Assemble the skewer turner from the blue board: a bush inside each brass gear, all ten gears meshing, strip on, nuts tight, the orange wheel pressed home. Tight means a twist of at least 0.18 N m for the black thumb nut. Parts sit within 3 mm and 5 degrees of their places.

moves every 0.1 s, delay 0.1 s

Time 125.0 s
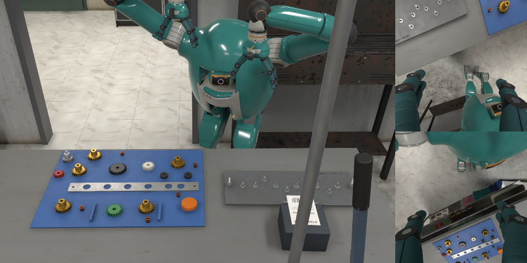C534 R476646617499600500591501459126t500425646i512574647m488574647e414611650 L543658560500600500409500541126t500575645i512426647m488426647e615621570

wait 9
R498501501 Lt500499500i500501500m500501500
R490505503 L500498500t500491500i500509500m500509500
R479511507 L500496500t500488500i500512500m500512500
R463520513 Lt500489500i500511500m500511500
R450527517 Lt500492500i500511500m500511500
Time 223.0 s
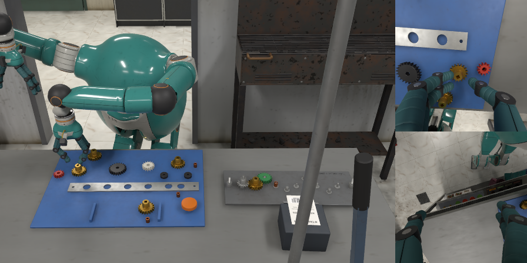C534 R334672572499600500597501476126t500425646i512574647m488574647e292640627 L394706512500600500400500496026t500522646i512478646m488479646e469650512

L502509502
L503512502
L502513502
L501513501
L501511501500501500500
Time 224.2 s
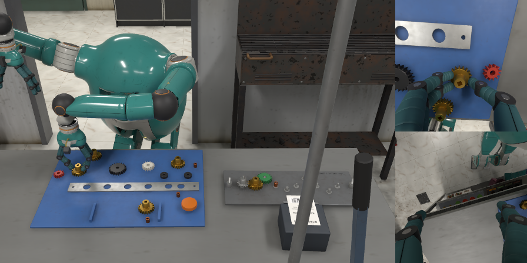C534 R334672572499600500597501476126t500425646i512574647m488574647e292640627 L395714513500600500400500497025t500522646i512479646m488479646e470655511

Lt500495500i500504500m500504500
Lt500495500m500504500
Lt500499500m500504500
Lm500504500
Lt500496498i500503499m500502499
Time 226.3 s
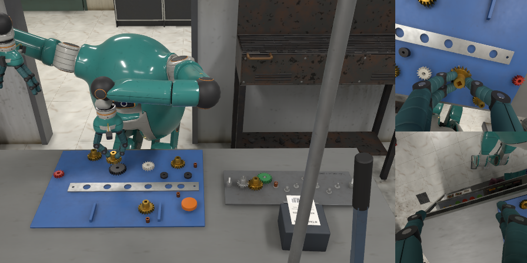C534 R334672572499600500597501476126t500425646i512574647m488574647e292640627 L434698508500600499403500478011t500514645i512485646m488486646e508646517

L568500492501489500500e561500530
L567500492501489499500e556500534
L567499492500488499500e551497539
L566499492500489500500
L567500492501489500500
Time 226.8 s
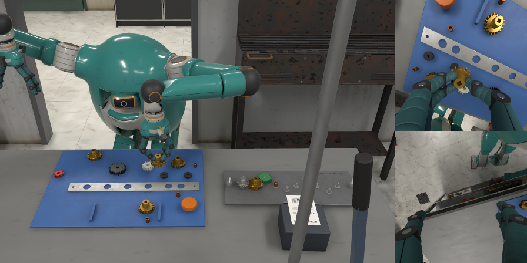C534 R334672572499600500597501476126t500425646i512574647m488574647e292640627 L471698504499600500409499458011t500514645i512485646m488486646e539645537

L568500491500488499500
L567499491500488499500
L567499491500489499500
L566499491500489500500
L567500491500489500500
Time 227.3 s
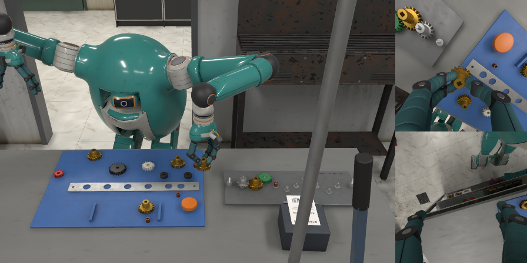C534 R334672572499600500597501476126t500425646i512574647m488574647e292640627 L508698499499600500421500439011t500514645i512485646m488486646e553644559

L568500491500489499500
L567500491500489499500
L568499491500490499500e505501514
L567500492499492499500
L561506492499494499500
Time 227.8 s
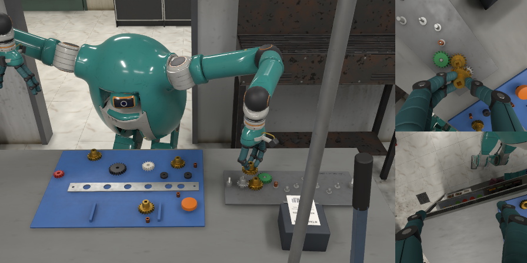C534 R334672572499600500597501476126t500425646i512574647m488574647e292640627 L544698495499600500433499425011t500514645i512485646m488486646e556643569

L554513493500496499500
L532518496
L510518499
L499512499
hold
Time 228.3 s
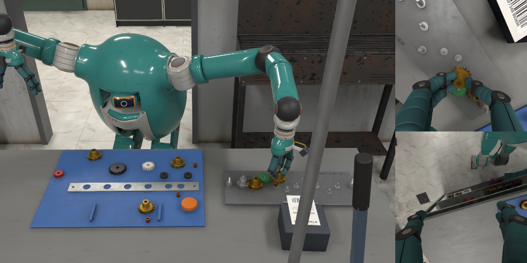C534 R334672572499600500597501476126t500425646i512574647m488574647e292640627 L559706493500600500436500423011t500514645i512485646m488486646e556643568

hold
hold
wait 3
L501500500500500502500
L502502501500501505500
L503504501500502507500
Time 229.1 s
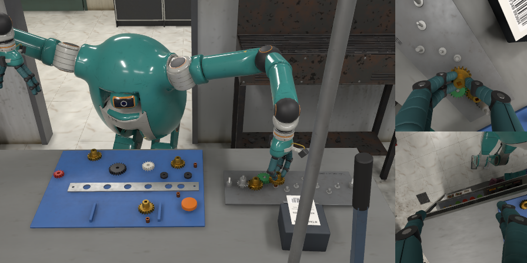C534 R334672572499600500597501476126t500425646i512574647m488574647e292640627 L560706493498600500436499423011t500514645i512485646m488486646e556643568

L503504500500501505500t500486495i500513495
L501504500
L499503501
L497501501
L496502500500500496500
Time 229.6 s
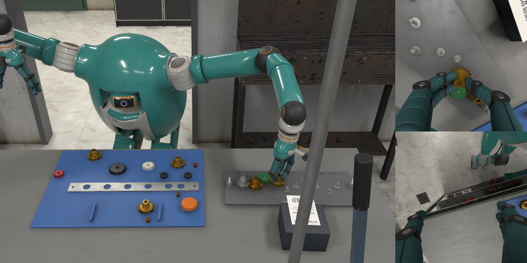C534 R334672572499600500597501476126t500425646i512574647m488574647e292640627 L560708493492600500435495424011t500514646i512485646m488486646e556643568

L496504500500500491500
L497504500500500491500
L499503500500500494500
L499503500
L499504500
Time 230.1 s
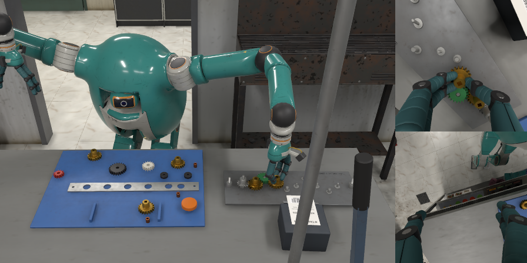C534 R334672572499600500597501476126t500425646i512574647m488574647e292640627 L559710493504600500435503424011t500514646i512485646m488486646e556643568

L500505500
L500505500
L500505500
L500505501
hold
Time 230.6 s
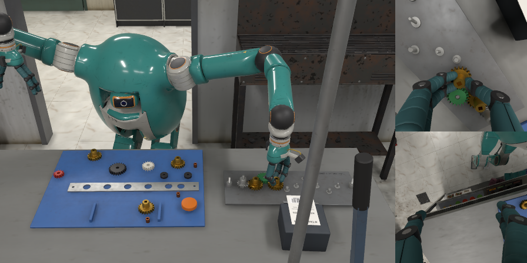C534 R334672572499600500597501476126t500425646i512574647m488574647e292640627 L559712493504600500435502424011t500514646i512485646m488486646e556643568

hold
L501502500
L501499500
L502497499
L502494499
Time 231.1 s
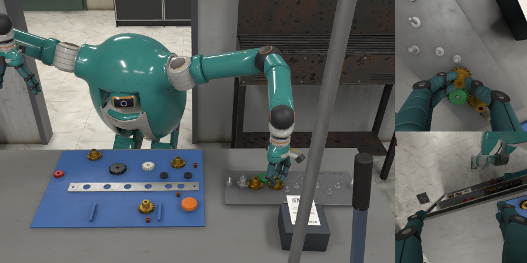C534 R334672572499600500597501476126t500425646i512574647m488574647e292640627 L559712493504600500435503424011t500514646i512485646m488486646e556643568

hold
hold
L501499500500500499500
hold
hold
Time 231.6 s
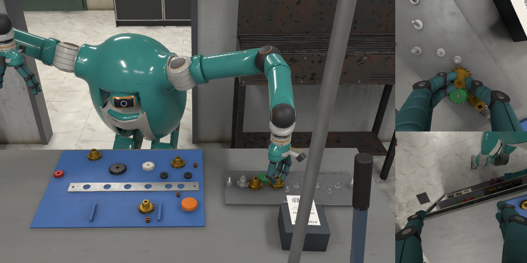C534 R334672572499600500597501476126t500425646i512574647m488574647e292640627 L559711493504600500435503424011t500514646i512486646m488486646e556643568

hold
L500501500
L500503500
L500505500
L500506500t500485493m500510496
